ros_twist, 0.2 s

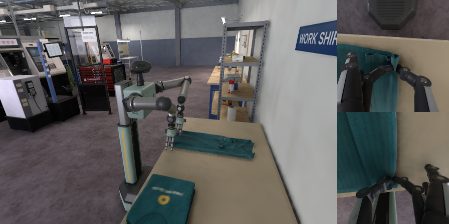R 361 -141 23, 1 -4 -100, -6 -100 3, 0, tips 0 -11 143, 23 78 145, 0 6 144, -23 78 145. L 376 99 22, 0 -11 -99, 4 99 -11, 0, tips 0 13 143, 23 -86 142, 0 -4 141, -23 -78 145. Base. Camera 722 -1385 822, -27 89 -36, 96 28 -3

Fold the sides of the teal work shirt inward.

right_twist: {linear: {x: -0.070, y: -0.010, z: -0.001}, angular: {x: -0.02, y: 0.03, z: 0.03}}
right_gripper: {position: 0.000}
right_thumb: {thumb_x: 0.000, thumb_y: 0.000, thumb_z: 0.000}
right_index: {index_x: 0.000, index_y: 0.000, index_z: 0.000}
right_middle: {middle_x: 0.000, middle_y: 0.000, middle_z: 0.000}
right_ring: {ring_x: 0.000, ring_y: 0.000, ring_z: 0.000}
left_twist: {linear: {x: -0.082, y: -0.009, z: 0.001}, angular: {x: 0.00, y: 0.00, z: 0.00}}
left_gripper: {position: 0.000}
left_thumb: {thumb_x: 0.000, thumb_y: 0.000, thumb_z: 0.000}
left_index: {index_x: 0.000, index_y: 0.000, index_z: 0.000}
left_middle: {middle_x: 0.000, middle_y: 0.000, middle_z: 0.000}
left_ring: {ring_x: 0.000, ring_y: 0.000, ring_z: 0.000}
cmd_vel: {linear: {x: 0.000, y: 0.000}, angular: {z: 0.00}}
